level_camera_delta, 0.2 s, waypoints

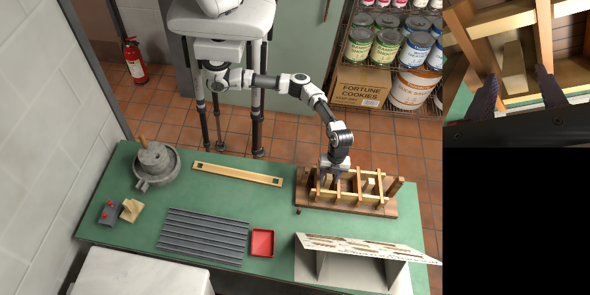R 365 1211 672, -5 98 -20, 98 1 -18, 48. Base. Camera 1321, -5 82 57, 100 6 0

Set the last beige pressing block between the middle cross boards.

R500480500500500499506 B500500500
